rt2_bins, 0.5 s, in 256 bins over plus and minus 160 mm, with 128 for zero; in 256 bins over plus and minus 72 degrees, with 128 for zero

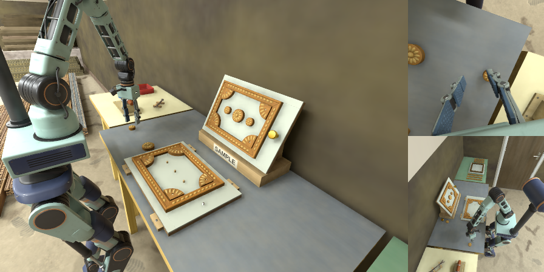R 347 221 61, 0 0 -100, -54 84 0, 54. Base. Camera 69 -837 558, 50 71 -49, 83 -56 4

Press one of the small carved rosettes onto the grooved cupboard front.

0 131 157 118 128 128 124 156 128 128 128
